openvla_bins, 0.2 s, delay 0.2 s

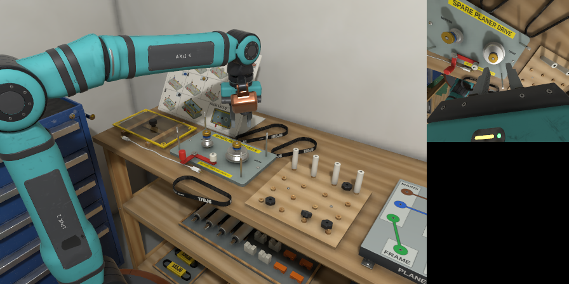R 82 -58 1000, 5 86 51, 100 -3 -4, 35. Camera 612, -5 -86 -51

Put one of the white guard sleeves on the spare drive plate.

145 131 122 125 70 94 81
